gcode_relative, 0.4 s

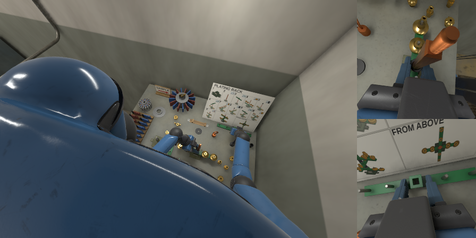R 650 -116 871, 61 14 -78, 23 -97 1, 40. L 324 49 942, 17 -64 -75, -96 -27 0, 26. Base. Camera 84 37 1752, 39 27 -88, 56 -83 0

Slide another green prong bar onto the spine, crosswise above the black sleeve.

T1 G91 G1 X0.0 Y0.0 Z0.0 A0.0 B0.0 C0.0 S15.4
T2 G91 G1 X0.0 Y0.0 Z0.0 A0.0 B0.0 C0.0 S38.9
